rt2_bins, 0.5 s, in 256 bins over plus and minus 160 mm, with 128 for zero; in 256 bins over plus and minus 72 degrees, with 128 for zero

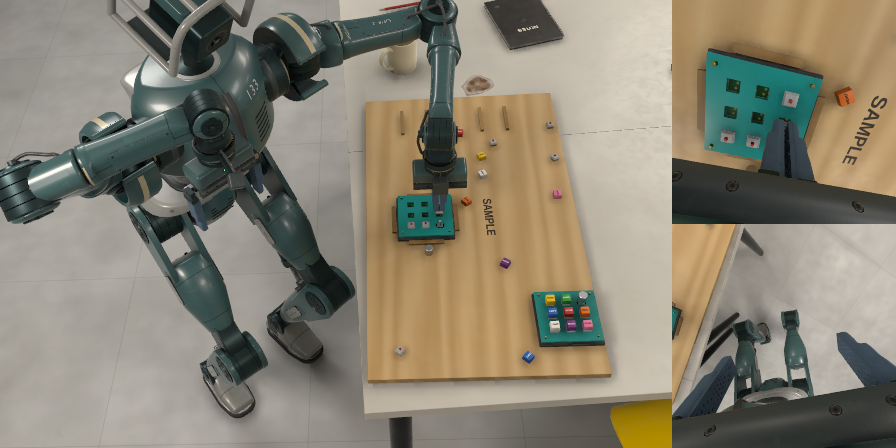R 322 -144 374, 0 0 -100, 0 -100 0, 110. L 385 309 60, 0 0 -100, 68 74 0, 3. Base. Camera 1239 -591 1450, -53 38 -76, 66 75 -8

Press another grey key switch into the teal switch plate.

0 128 128 128 128 128 128 0 128 128 121 128 128 128 254 128 128 128
